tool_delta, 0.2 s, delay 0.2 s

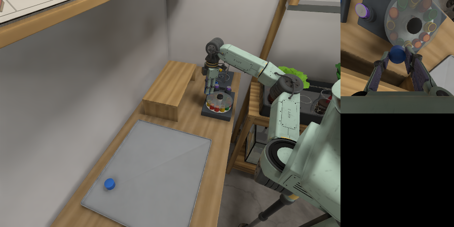R 200 622 816, -1 100 -1, 19 -1 -98, 38. Base. Camera 762, -2 71 70, 100 3 0

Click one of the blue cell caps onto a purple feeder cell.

R582430504501501508491
